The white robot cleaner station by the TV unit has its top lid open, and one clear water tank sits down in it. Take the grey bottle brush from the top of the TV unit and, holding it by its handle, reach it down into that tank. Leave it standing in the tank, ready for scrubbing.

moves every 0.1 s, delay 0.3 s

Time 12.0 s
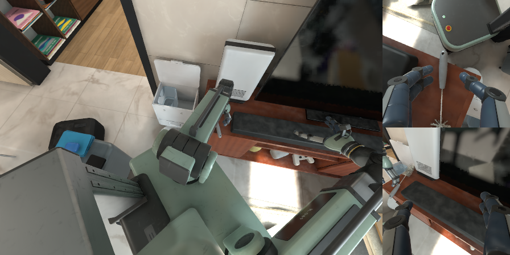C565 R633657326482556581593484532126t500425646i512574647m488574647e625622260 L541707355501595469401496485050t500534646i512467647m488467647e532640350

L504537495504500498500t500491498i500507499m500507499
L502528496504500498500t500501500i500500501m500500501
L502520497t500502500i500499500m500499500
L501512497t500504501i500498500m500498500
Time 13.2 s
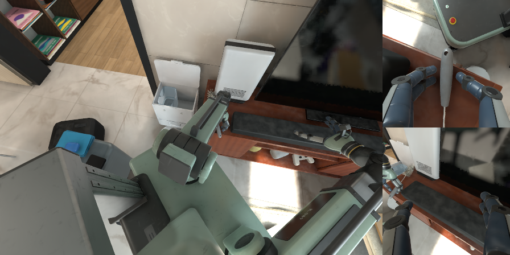C565 R633657326482556581593484532126t500425646i512574647m488574647e625622260 L542722353504597474401501485034t500526645i512475646m488474646e531651346

Lt500496500i500504500m500499500
Lt500496500i500504500
Lt500496500i500504500
Lt500498500i500499500m500498501
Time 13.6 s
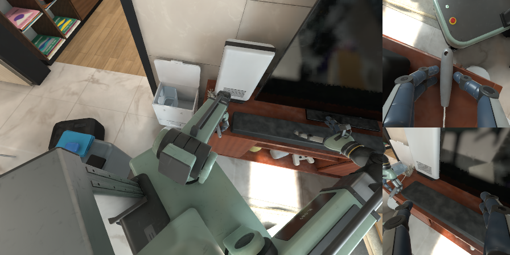C565 R633657326482556581593484532126t500425646i512574647m488574647e625622260 L542722353504597474401501485027t500521645i512479646m488476646e531651346

Lt500491497i500507498m500507499
Lt500481491i500515494m500515496
L500500500t500474486i500523490m500522493
L499495504499498499500m500516494
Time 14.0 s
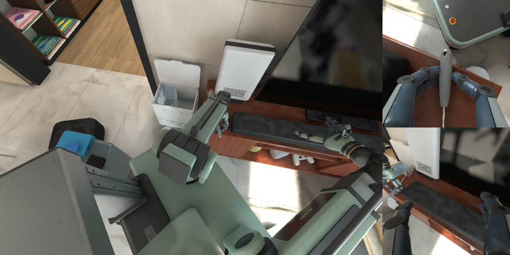C565 R633657326482556581593484532126t500425646i512574647m488574647e626622260 L542722353504597474401500485023t500518645i512481647m488475646e531651346

L497488510499495497500i500524490m500516494
L493479518498491494500t500476488
L490472524498487492500t500481492i500520493m500512496
L487468529498485490500
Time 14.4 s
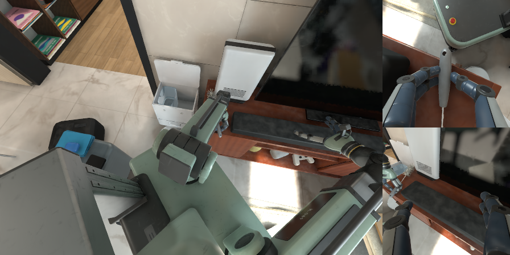C565 R633657326482556581593484532126t500425646i512574647m488574647e625622260 L542721354506596473401501483017t500515644i512482646m488480645e530650347

L486469529498485490500t500479490i500522492m500515495
L489478521499489492500t500476487i500524490m500517494
L494489511
hold
